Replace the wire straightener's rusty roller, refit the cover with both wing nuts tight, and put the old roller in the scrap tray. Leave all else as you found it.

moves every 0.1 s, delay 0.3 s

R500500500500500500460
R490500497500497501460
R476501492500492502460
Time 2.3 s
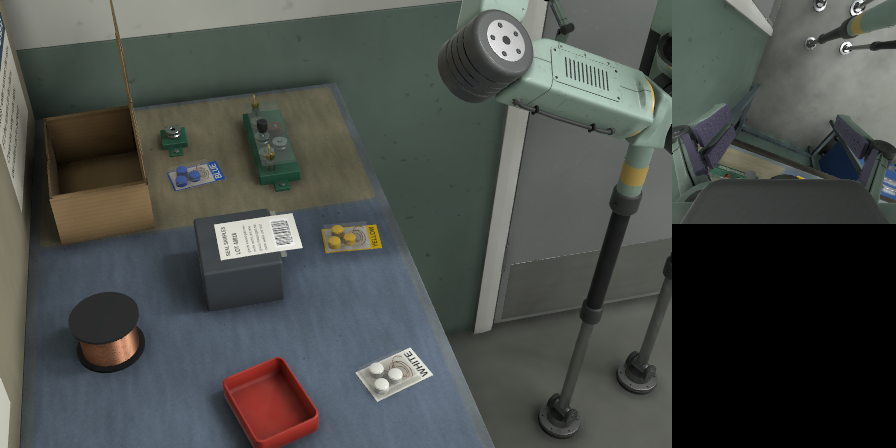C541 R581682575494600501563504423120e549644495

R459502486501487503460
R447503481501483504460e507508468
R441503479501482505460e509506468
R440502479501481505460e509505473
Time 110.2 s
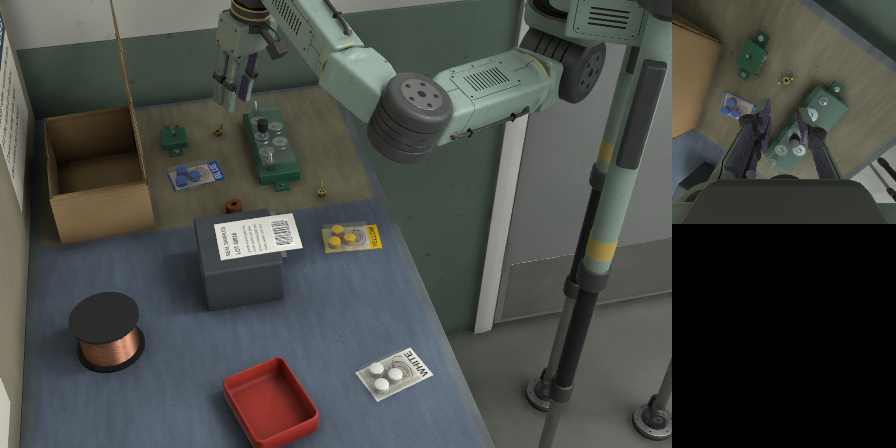C541 R458700562480598499545510589034e525664495

R490500506508445494500e489494516
R490500505506446494500e490496515
R491501505505446494500e490497515
R491505505503447494500e490499515
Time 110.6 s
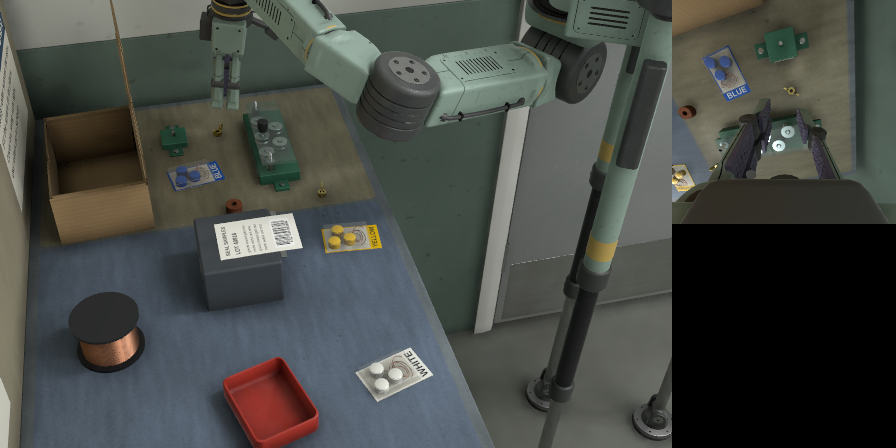C541 R454700564489599500480498598034e521661501

R491513506502451495500e491502513
R492521504501460496500e493506509
R496527502501479498500e497510501
R500526501
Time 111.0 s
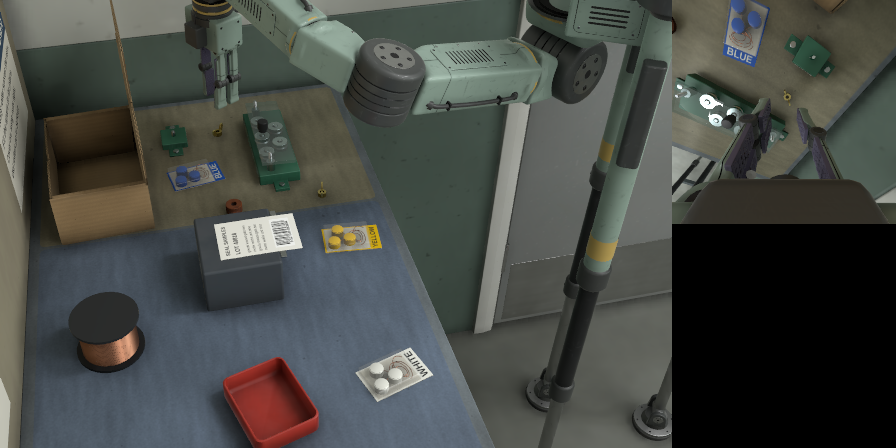C541 R450702566498600500419498558034e517661507

R501516500
hold
hold
hold
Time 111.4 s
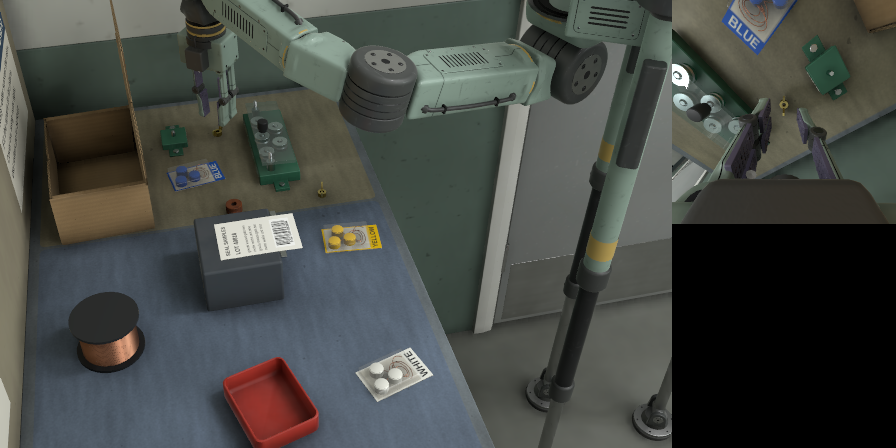C541 R449712567500600501409500542034e516665507

R499510500499500500496
R499519500
R499520500
R500514500
R500507500
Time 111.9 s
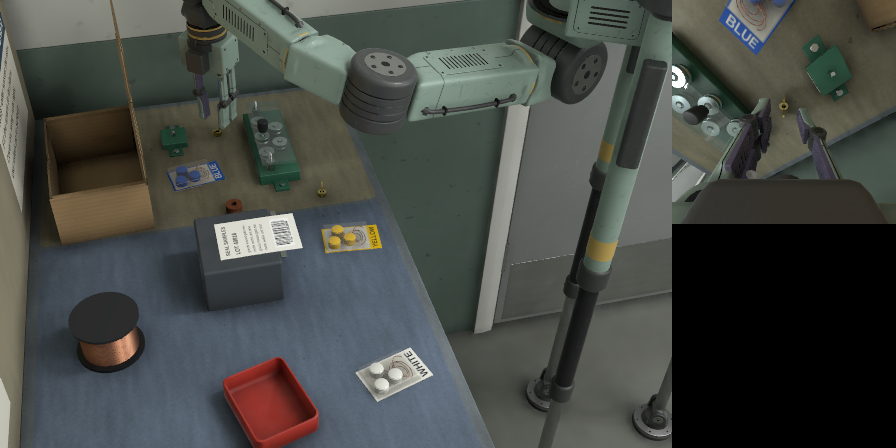C541 R449714567500600500409500542031e515666507

hold
hold
R500500500500500500478
hold
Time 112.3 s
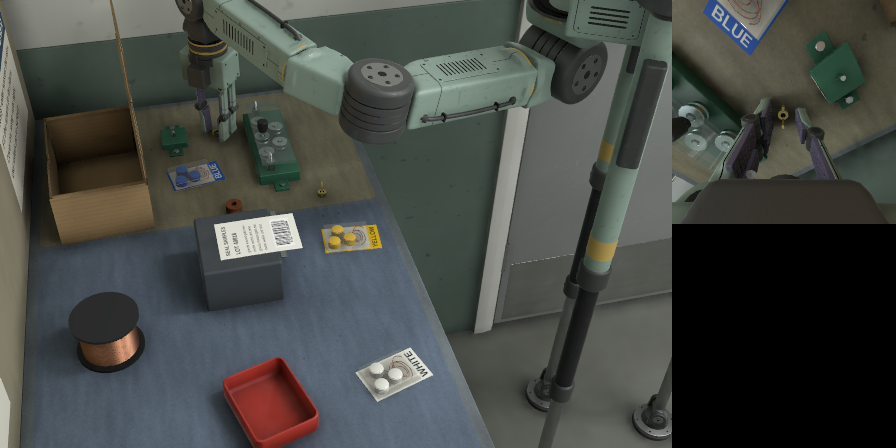C541 R449719567500600500409500542030e515669506

hold
hold
hold
hold
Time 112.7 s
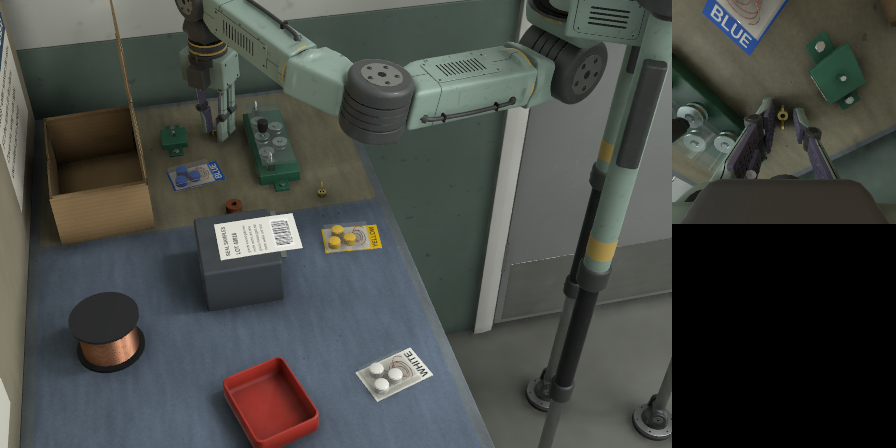C541 R449719567500600500409500542017e515669506

hold
hold
hold
hold
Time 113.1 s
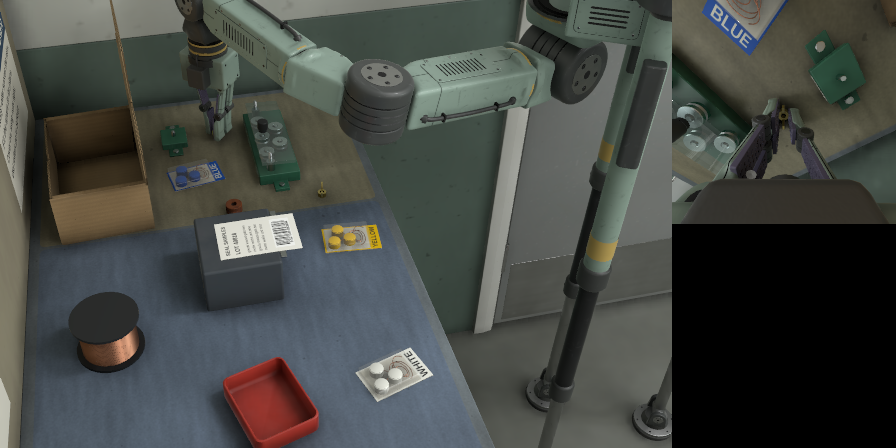C541 R449719567500600500409500542011e515669506

R500484500
R501468500500499500500e501481504
R507454503500493500500
R515454506500485500500
R529468511500469500500e509480494
R540489515500457500500e512484489
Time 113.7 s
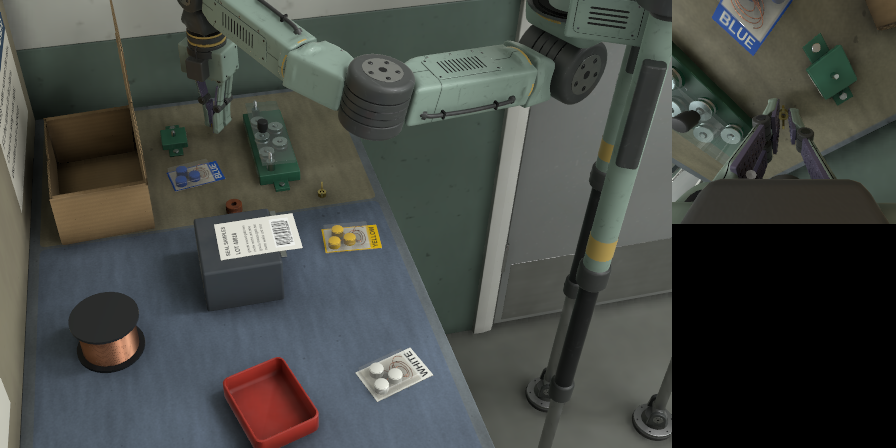C541 R450708567500600500408500539011e516663507

R535508513500462500500e510493488
R522516508500476499500
R510514503500489499500
R504507501500496499500
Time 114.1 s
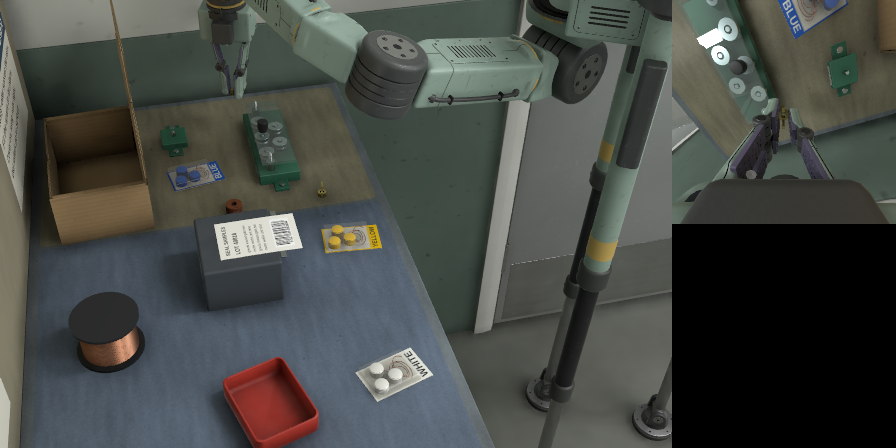C541 R462700572499600499400499497011e520656504

hold
hold
hold
R500502501
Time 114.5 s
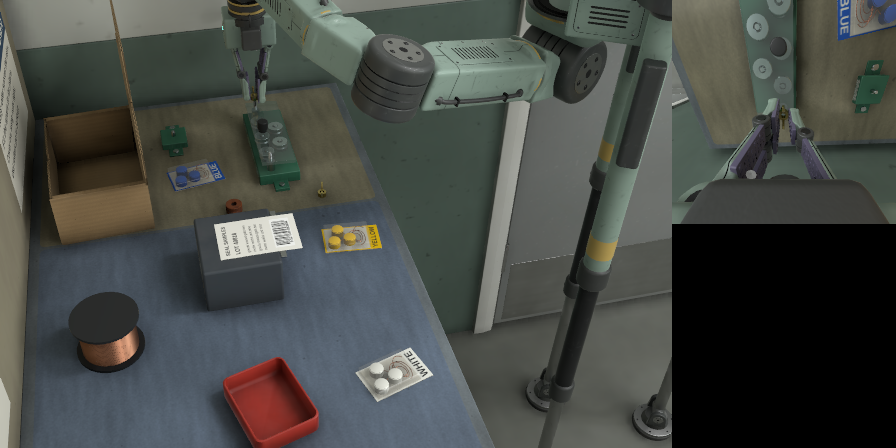C541 R466705573500600499402500482011e520657503

R500504501501500500500
R500505501
R500505500
R500505500
R500507500
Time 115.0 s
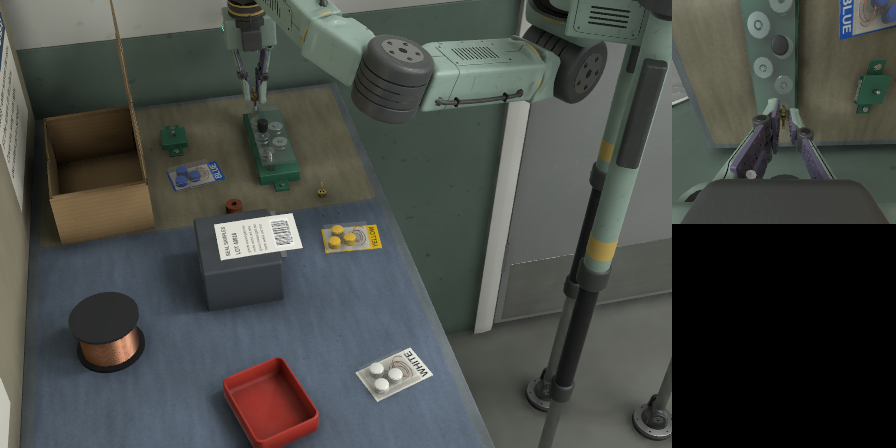C541 R466706573500600500402500482011e520658503

R500500500
hold
hold
hold
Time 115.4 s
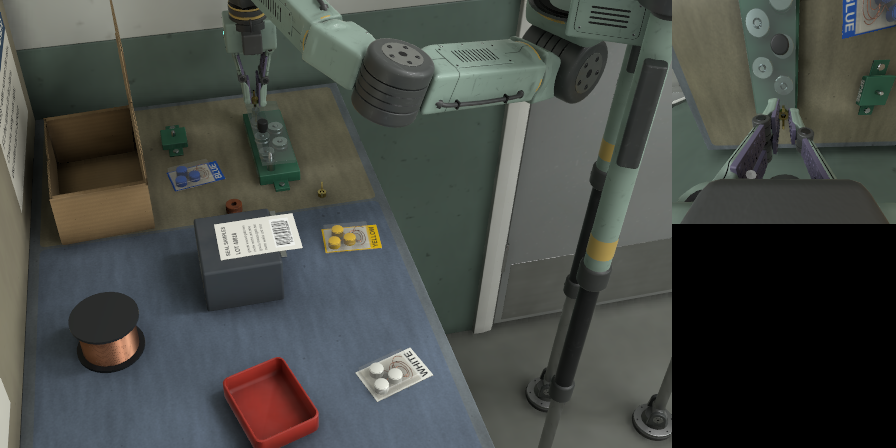C541 R466708573500600500402500482011e520659502

hold
hold
hold
R500502500
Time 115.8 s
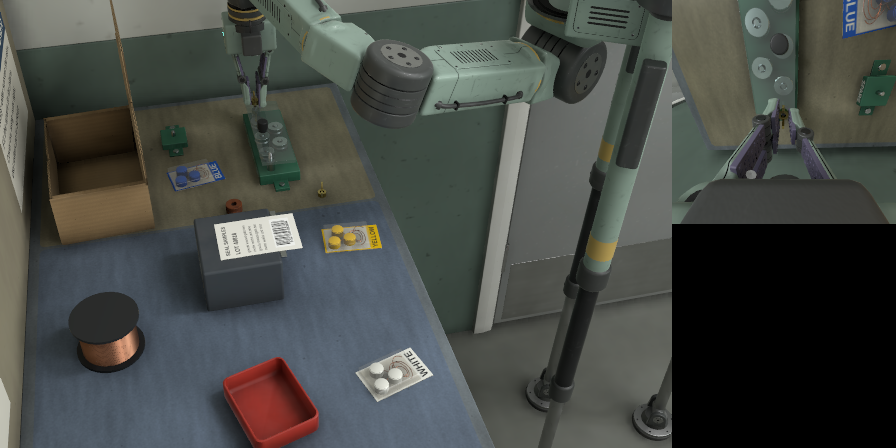C541 R466706573500600500402500482011e520658503

R500503500
R500504500
hold
R500502500
R500501500
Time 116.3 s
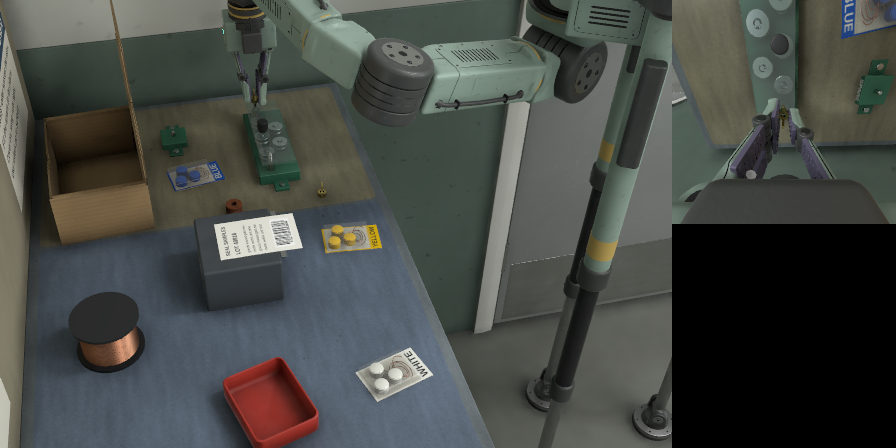C541 R466707573500600500402500482011e520659502

R500503500
R500504500
R500504501
hold
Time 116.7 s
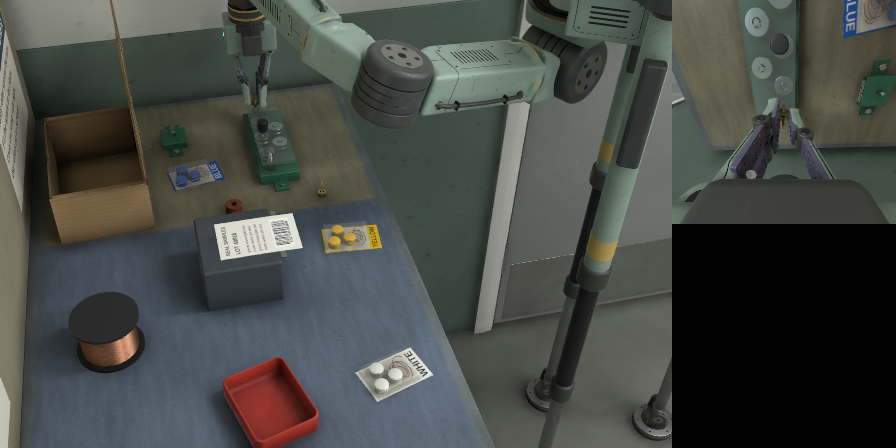C541 R466707573500600500402500482011e520659502

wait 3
R500504500
hold
hold
R499504501
hold
hold
R499504502
R500504502
hold
R501503502
hold
R502504501
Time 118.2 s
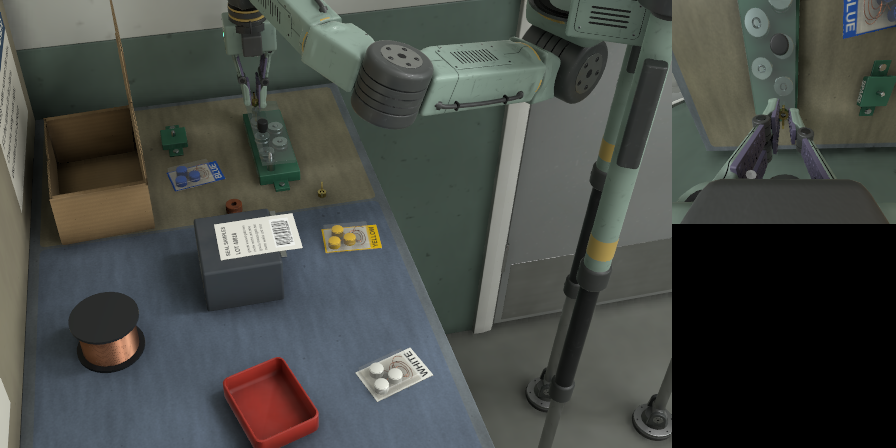C541 R466707573500600500402500482011e520659502

hold
R502504500
hold
R501504499
hold
R501504498
R500504499
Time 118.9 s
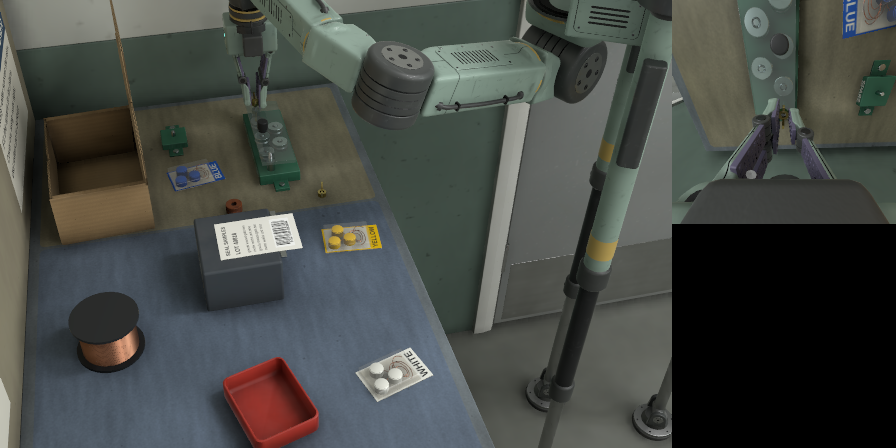C541 R466707573499600500402499482011e520659502

R499504498
hold
R498504499
R497504500
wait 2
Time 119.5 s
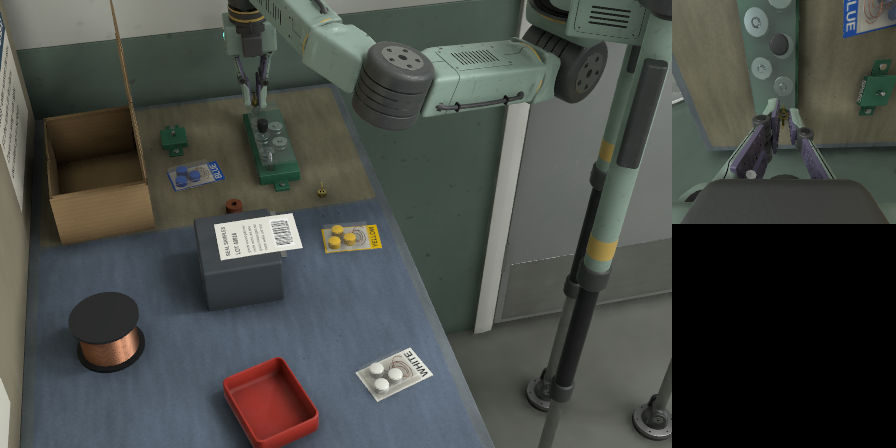C541 R466707573500600501402500482011e520660502

R497504501
R497504502500500501500
hold
R498504503
R499504503
R500504502
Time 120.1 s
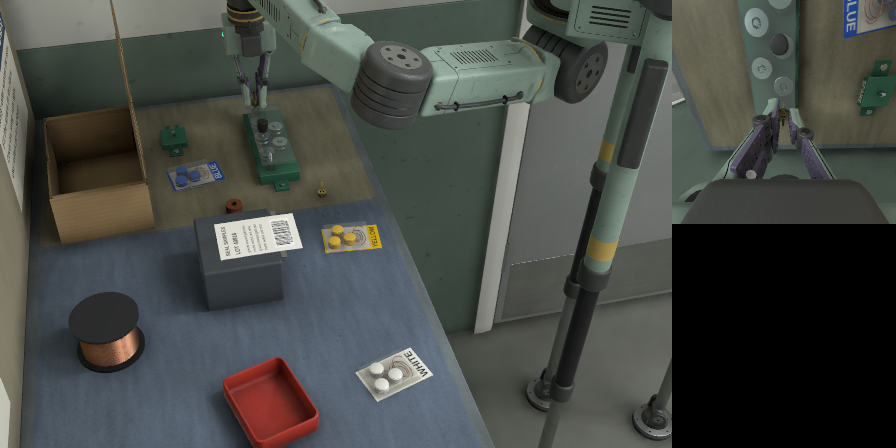C541 R466707573501600500402501482011e520660503

R501504502
R502503501
R502504500
R502504499
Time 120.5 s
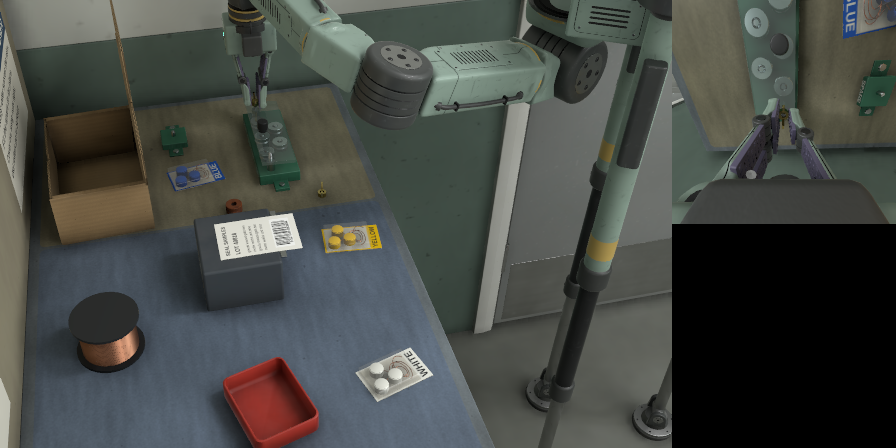C541 R466707573500600500402499482011e520659502

hold
hold
hold
R504503499
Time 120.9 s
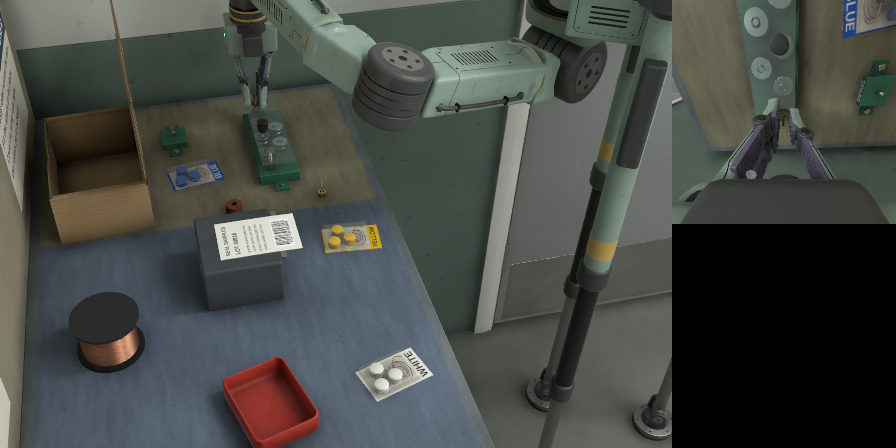C541 R466707573499600501402499482011e521660502

R504504499
R505504498
R500500500500500500500
hold
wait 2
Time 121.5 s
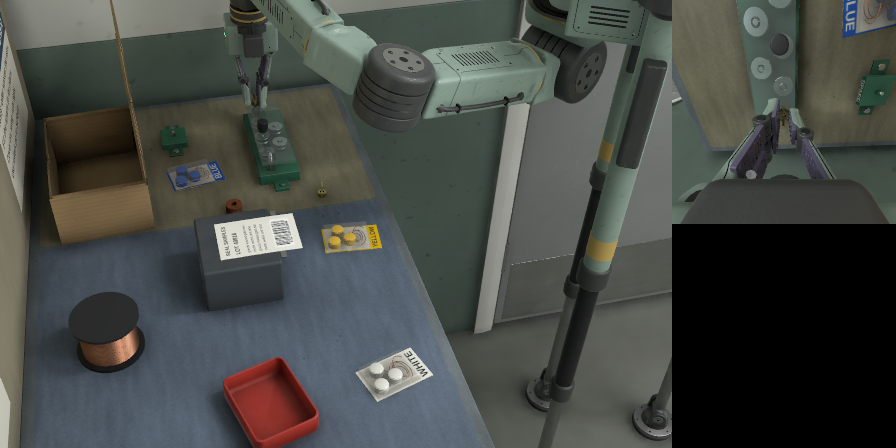C541 R466708573498600501402498482011e521660501

hold
R500500500500504500490
R500501500499524499500
R500501500498547498500e495507504
R500501500499559498500
R500501500500561499500e496510502
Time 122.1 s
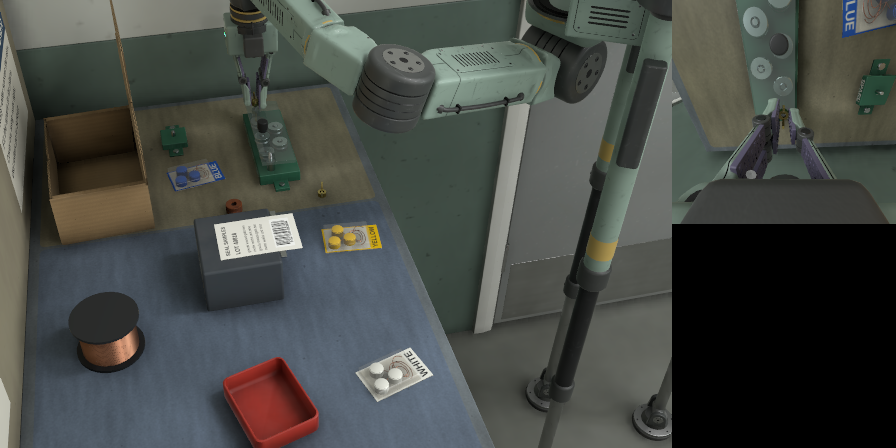C541 R466708573498600501400498494011e520661501

R501501500500562499500e499502501
R501501500500561499500e501494501
R501501500500561499500e500498501
R500501500500563499500
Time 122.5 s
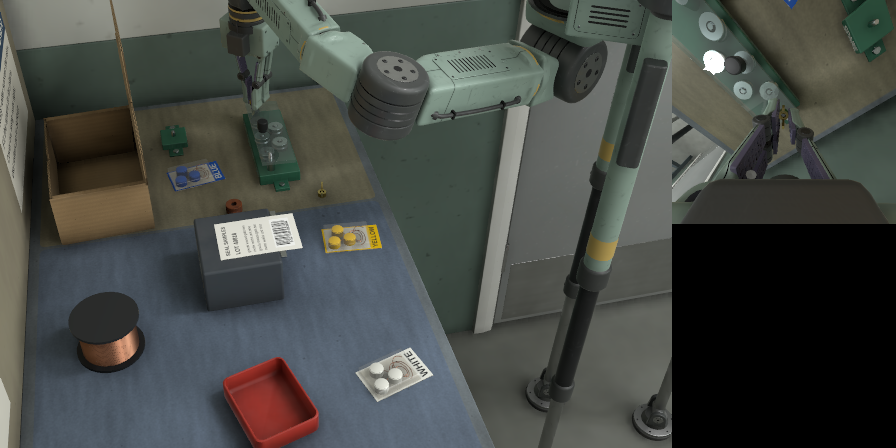C541 R466708573500600500430500572011e519664502

R500501500500562499500e499503500
R500501500500561500500e502494499
R501501500500561500500e501495500
R500501500500561500500
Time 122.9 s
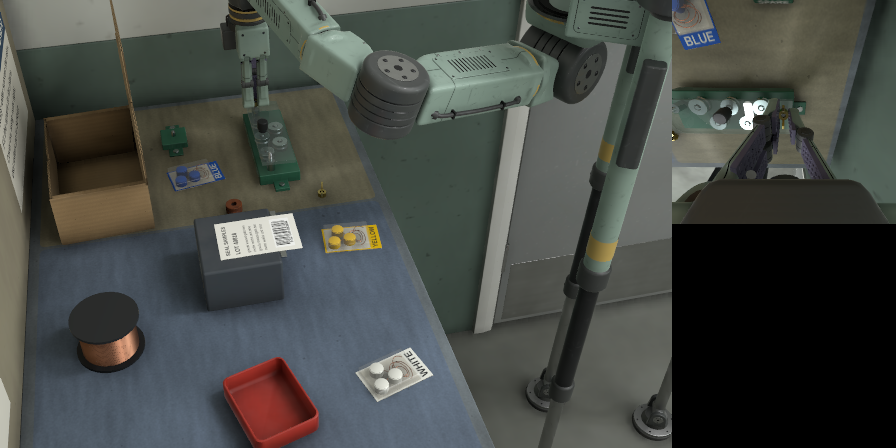C541 R466708573500600500499500600011e519664502

R500501500500562499500e499501501
R500501500500562499500e502495499
R500501500500563500500e501496500
R500501500500562500500
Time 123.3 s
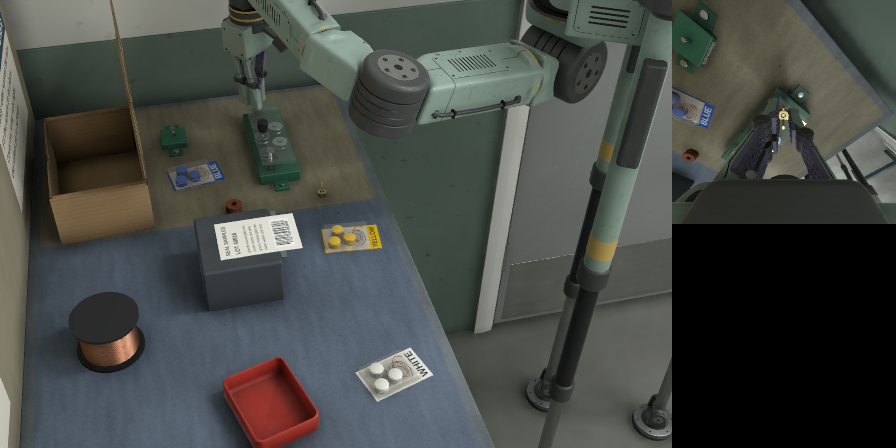C541 R466708573500600500582500557011e519664502

R500501500501561499500e498508500
R500501500501562499500e502495499
R500501500500561500500e502495499
R500501500500562500500e499504500
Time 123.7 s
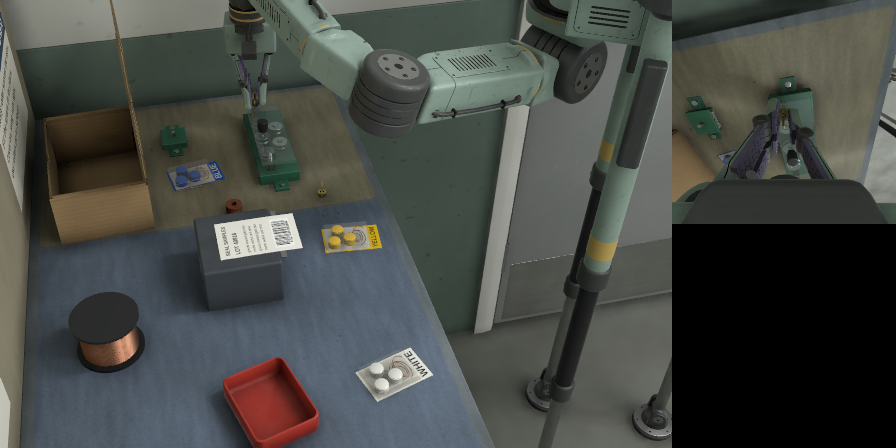C541 R466708573500600499599500483011e519664502

R500501500500562499500e498508500
R500501500501563499500e501496500
R500501500501561499500e501496500
R500501500500562500500
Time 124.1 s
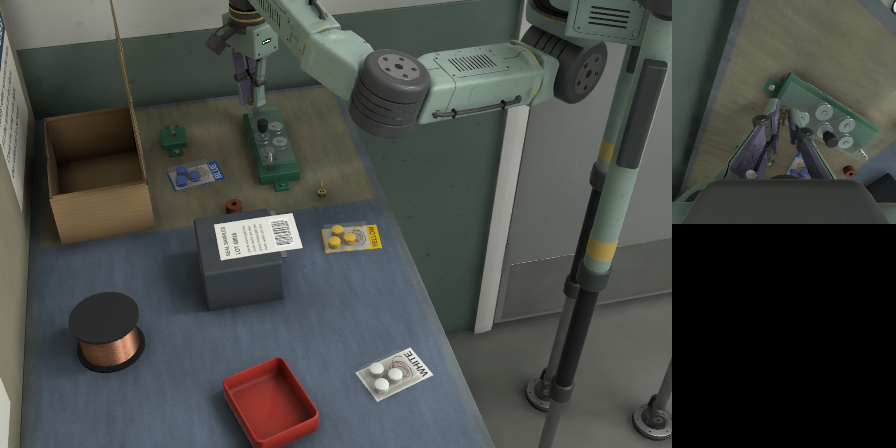C541 R466708573500600500550500413011e519664502

R500501501500563500500e497510501
R500501501500558499500
R500501500500537499500
R500501500500514499500e500503499
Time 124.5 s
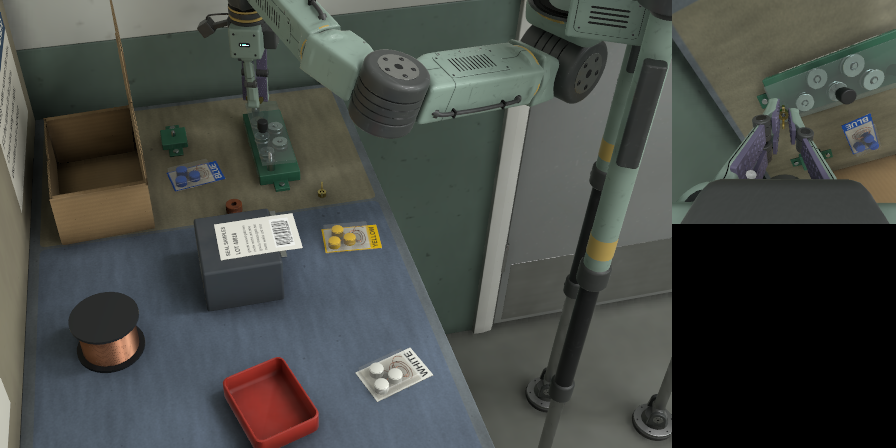C541 R466708573500600500466499406011e519664502

hold
hold
R501501500500476500533e502495499
R501500500500451500500
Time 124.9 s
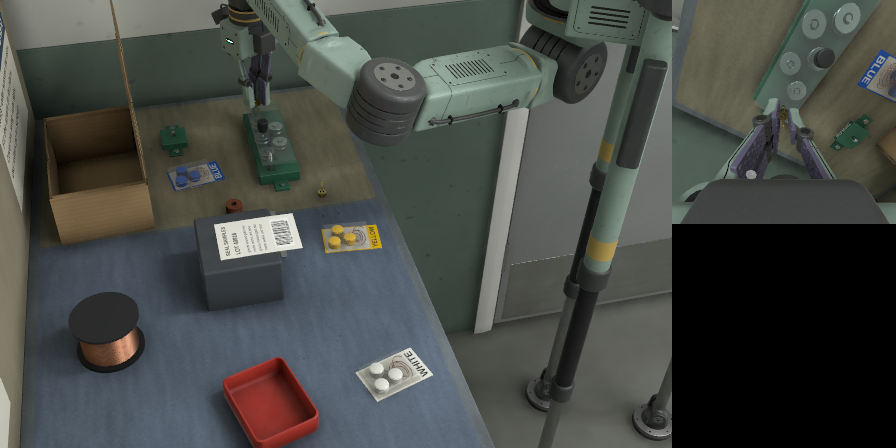C541 R466708573500600499429500430011e518666503

R501500500500439500500e503491499
R500500500500438500500
R500500500500438501500e503487500
R500499500500437501500
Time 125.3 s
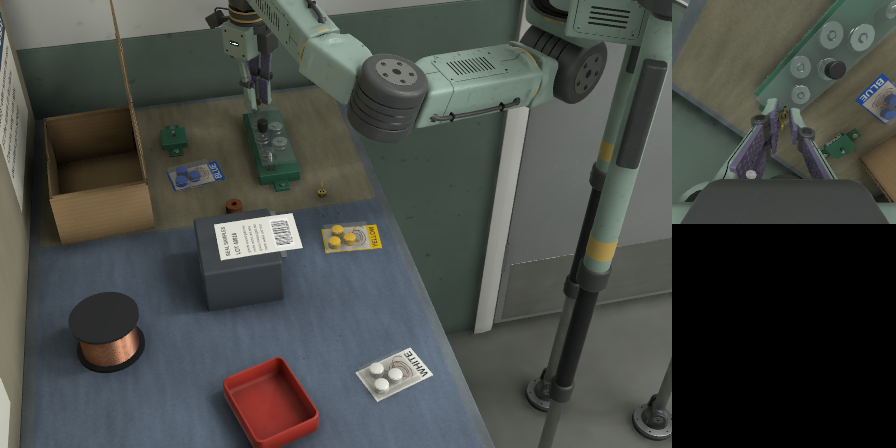C541 R466708573500600500465500406020e519663502

R500499500500437501500e504486500
R500500500500437500500
R500500500500439500500e504486501
R500500500500437500500
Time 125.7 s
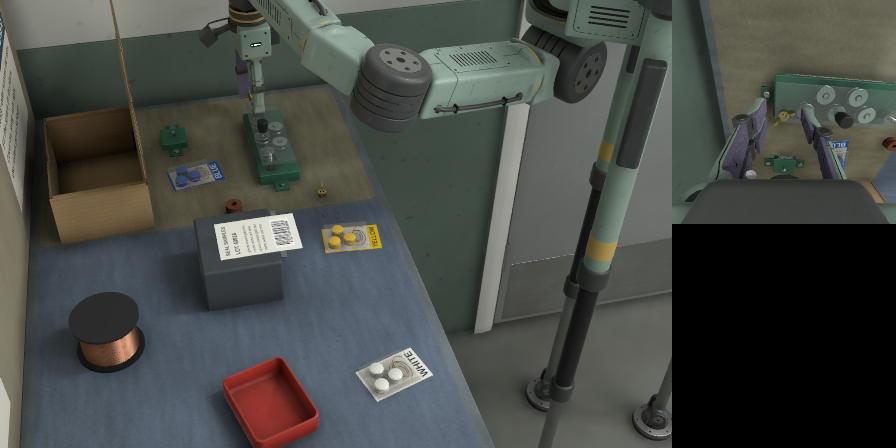C541 R466708573500600500551500414044e521659502

R500500500500438500500e504484502
R500500501500438500500
R500499501499439501500
R500500501500438501500e501497501
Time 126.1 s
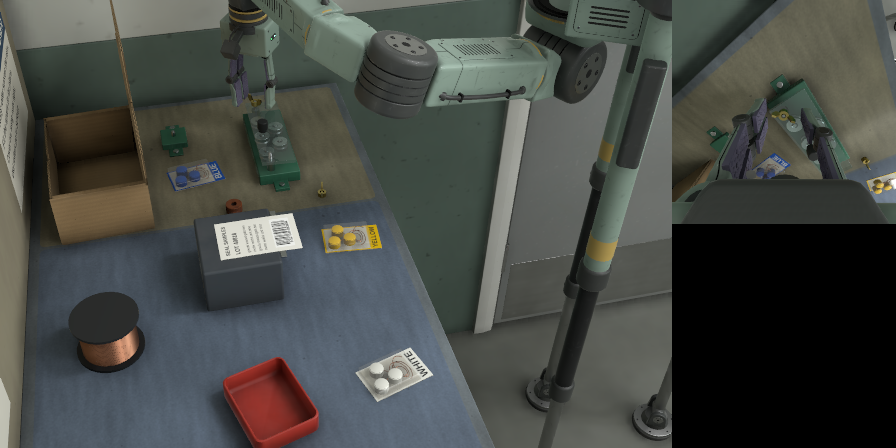C541 R466708573500600500599500484044e522653503

R500500500500438500500
R500500499500438500500e500501500
R500500500500438500500
R500501501500438501500
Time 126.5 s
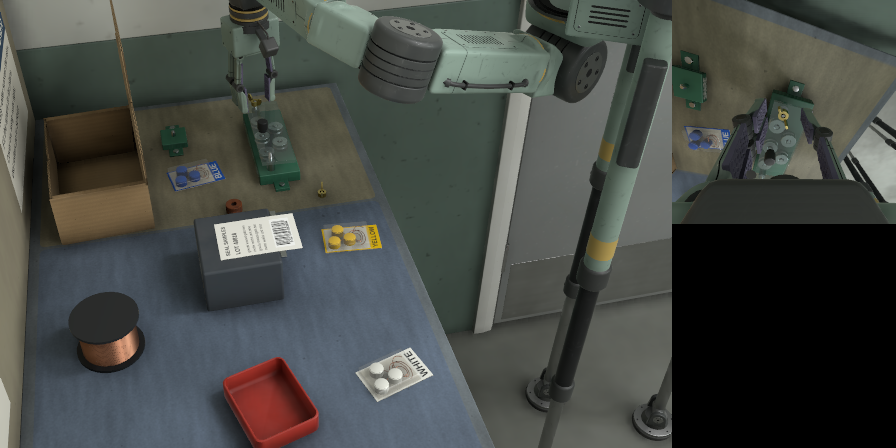C541 R466708573500600500575500566044e523650503

R499500500499439500500e499502500
R500500500500437500500
R499500500500437500500e499503499
R500500499499437501500e500502499
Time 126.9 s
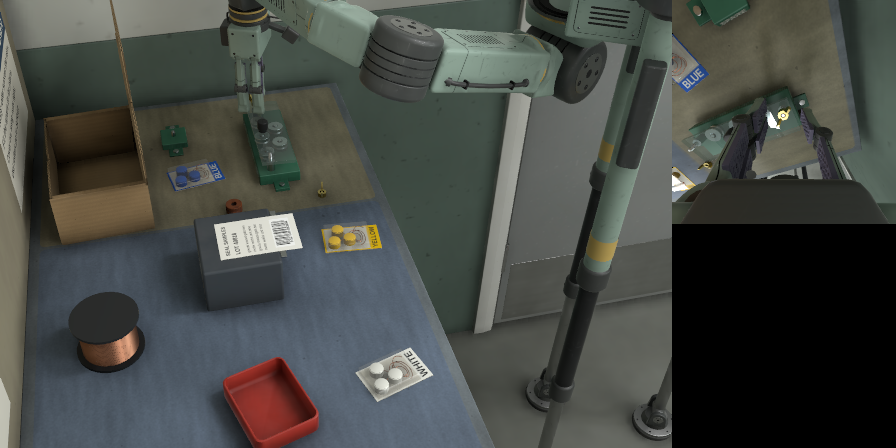C541 R466708573500600500486500599044e523649504

R500500500500438501500
R500500500500438500500e500502499
R500499499500437500500
R500500500500441500463
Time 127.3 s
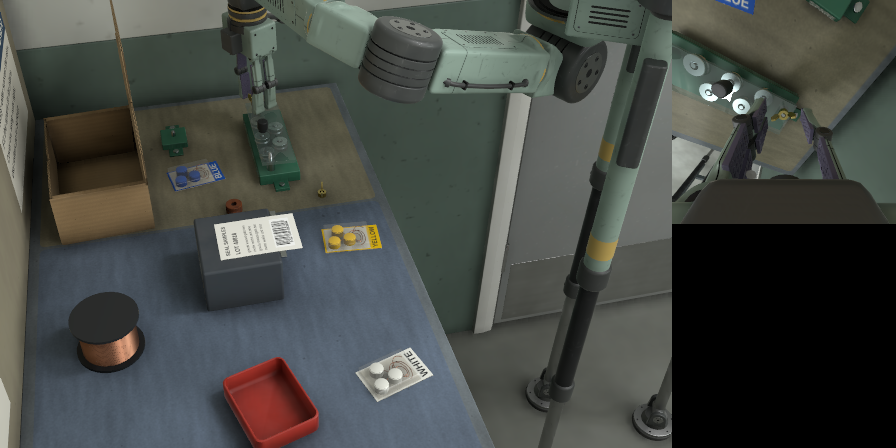C541 R466708573500600500421500561044e523650503

R500500500499459500500
R500500500500480500500
R500500500500494500500
hold
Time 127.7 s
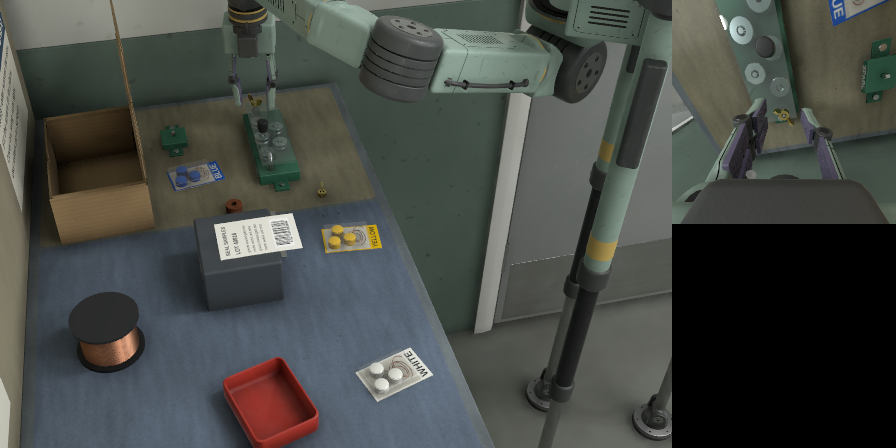C541 R466708573500600500402500482040e523649504

hold
hold
R500500500500525500500
R500500501500549500500e496513498
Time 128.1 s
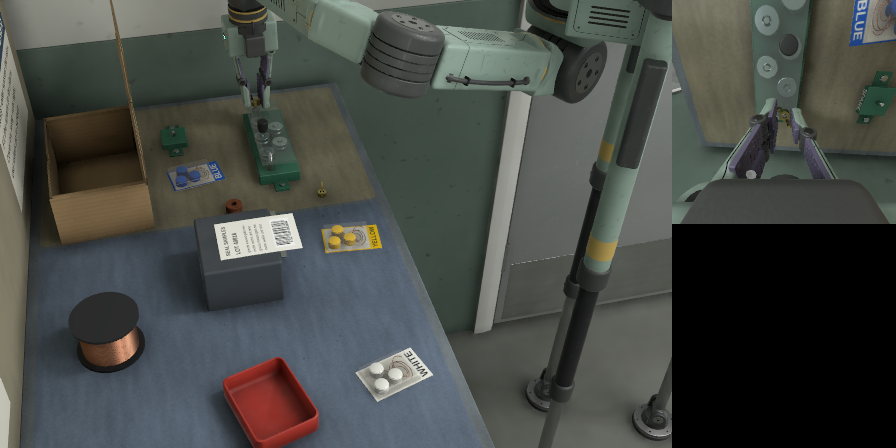C541 R466708573500600500404500472012e523648504

R500500501500561500496
R501500501501562499500e496514498
R501500501501563499500
R501500500500563499500e496513499
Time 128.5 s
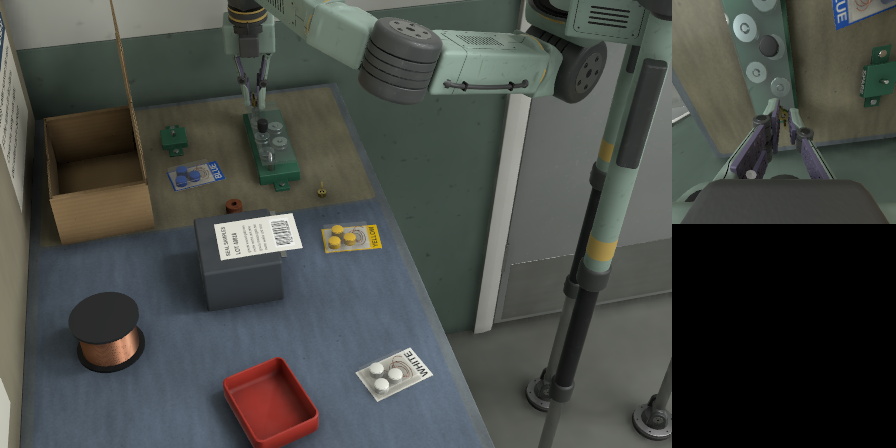C541 R466708573500600499401500515010e522653503

R501500500500562499500
R501500500500563499500e496512500
R501500500500562499500
R501500500500562499500e497509501
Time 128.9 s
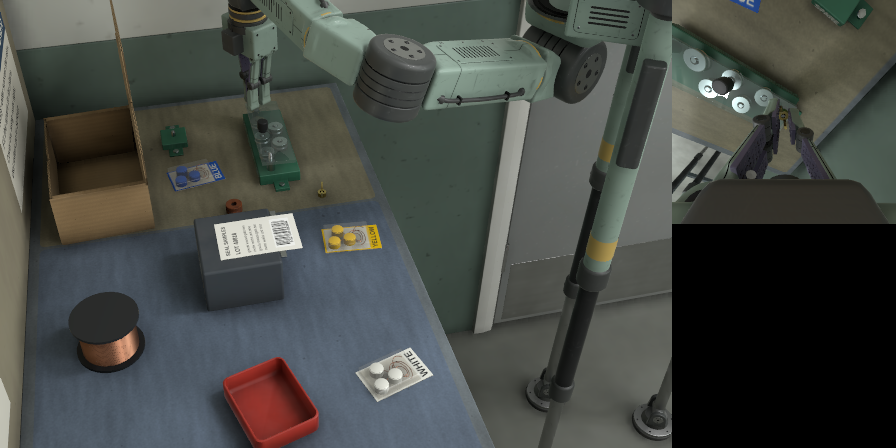C541 R466708573500600500450500586010e520658502

R501500500500562499500
R501500500500562499500e498509500
R501500500500562499500e501496500
R500500500500561499500e502492500
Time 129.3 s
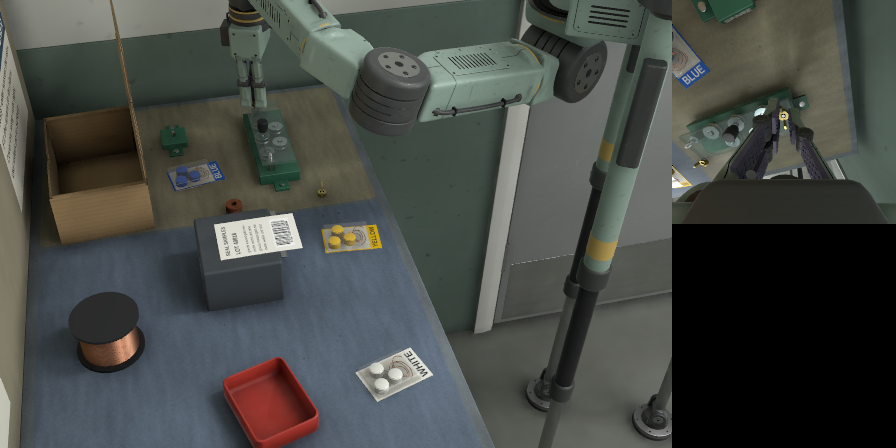C541 R466708573500600500535500594010e519663502

R500500500500563499500
R500500500500563500500e498508500
R500500500501561500500e502495499
R500500500501563500500e502494499
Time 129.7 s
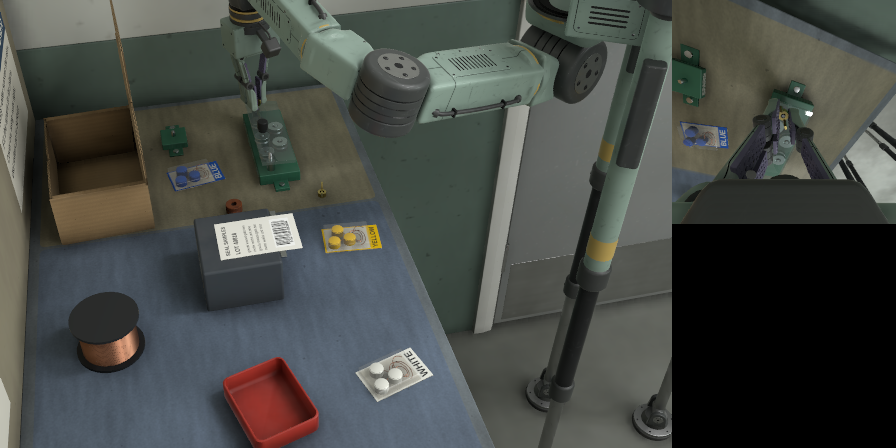C541 R466708573500600500598500521010e519663502

R500500500500563500500
R500500500500563499500e498509500
R500500500501563499500e501499499
R500500500501563499500e502494499
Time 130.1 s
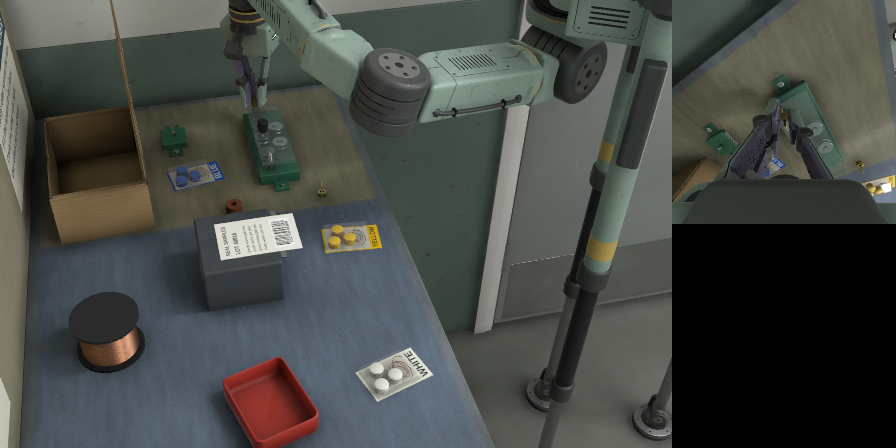C541 R466708573500600500579500439010e519663502

R500500500501563500500e500499500
R500500500500563500500
R500500501500562499500e497511501
R500500501500559499500
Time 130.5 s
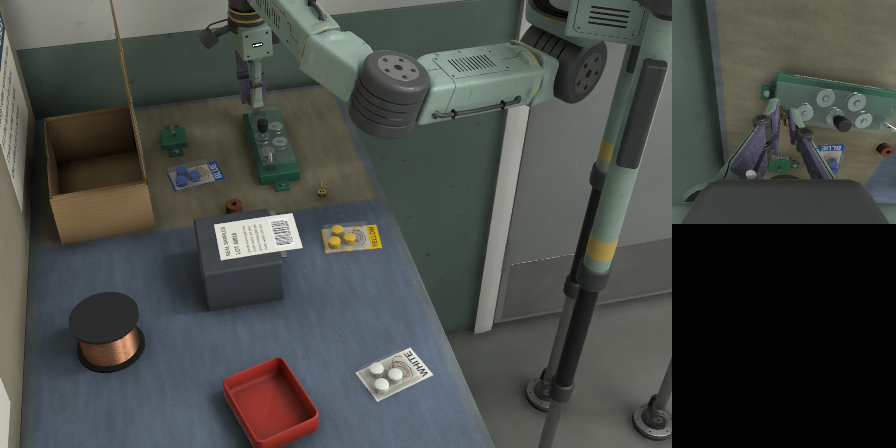C541 R466708573500600500514500401010e519663502

R500500501501537499500e500504499
R500500500501516499500
hold
hold
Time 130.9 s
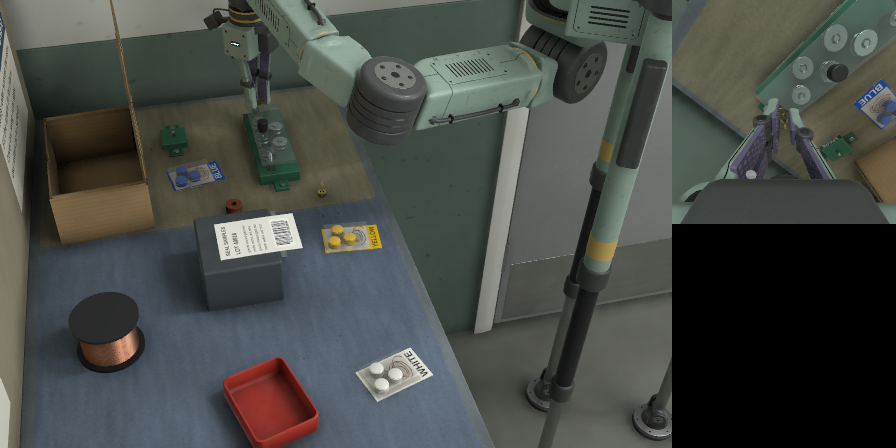C541 R466708573500600499434499425010e518666502

R500500501500475500533
R501500500500451500500e502494499
R501500500500439500500
R500500500500438500500e503489499
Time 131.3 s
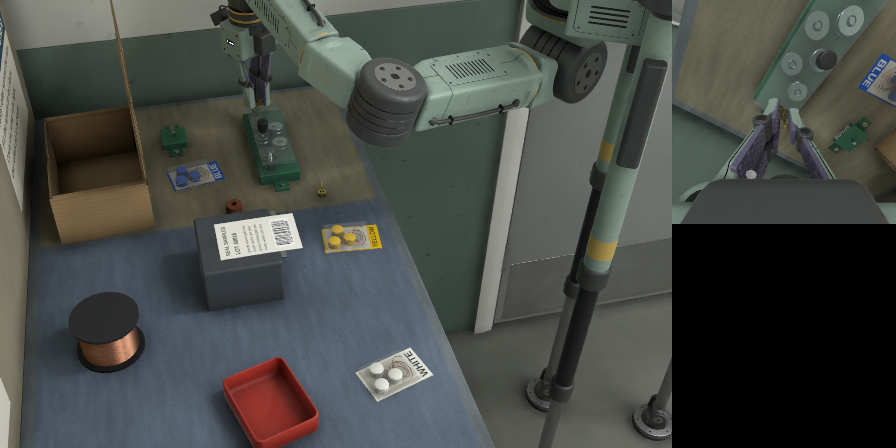C541 R466708573500600500434500425010e518666502

R500500500500437500500
R500500500499438500500e503488500
R500500500499438500500
R500500500499437501500e504487500
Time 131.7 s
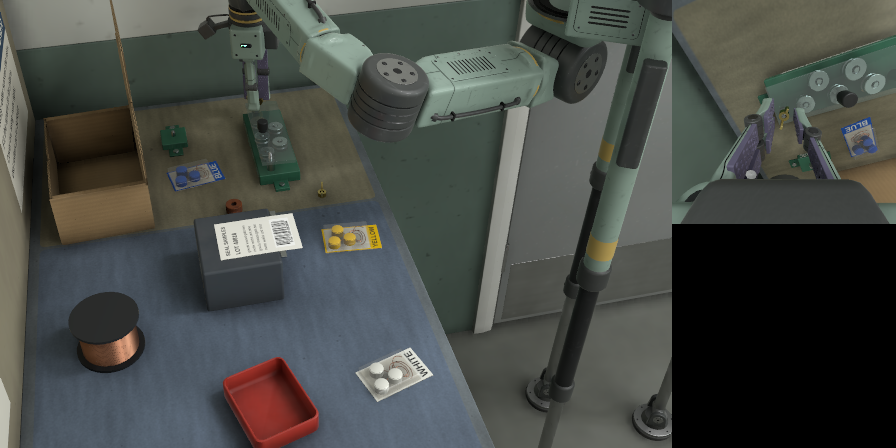C541 R466708573500600500513500401033e520662502

R500500500500439501500e505487499
R500500500500439501500e505485500
R500499500500437500500
R501500500500437500500e504485502
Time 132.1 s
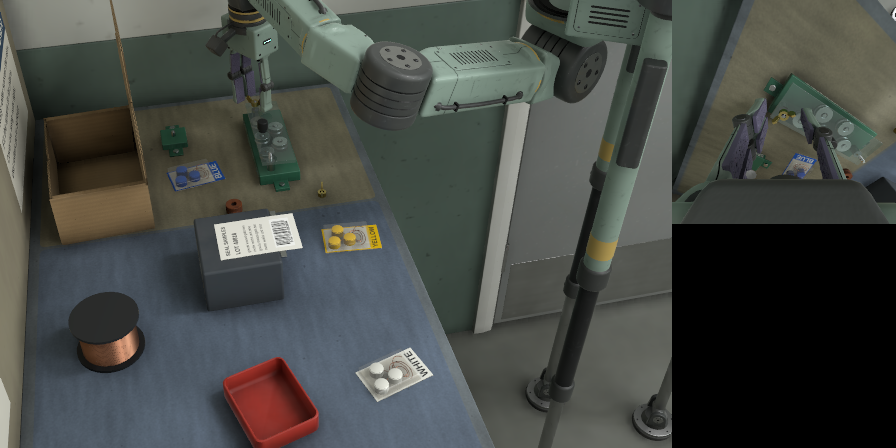C541 R466708573500600500590500456043e521657502

R500500501500437500500
R500500500500438500500
R499500501500438501500e500499501
R500500500499438501500
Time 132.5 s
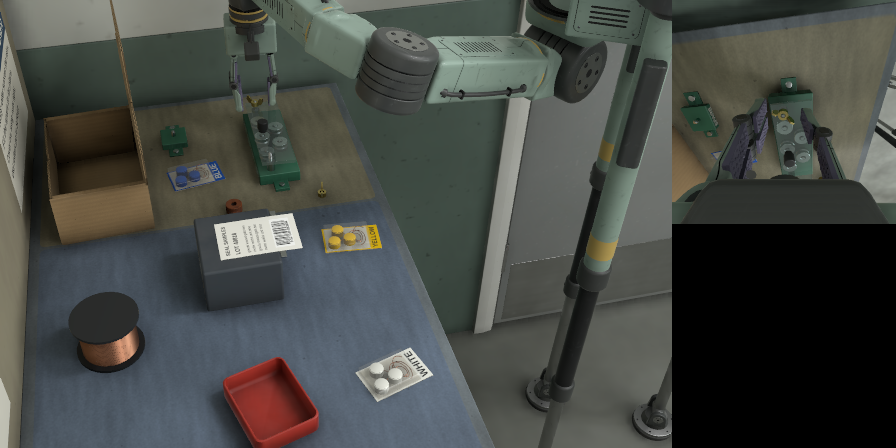C541 R466708573500600500595500532043e522651503

R500500500500438500500e500501500
R500499500500437500500
R499500500500437500500
R499500500500437501500e499502500
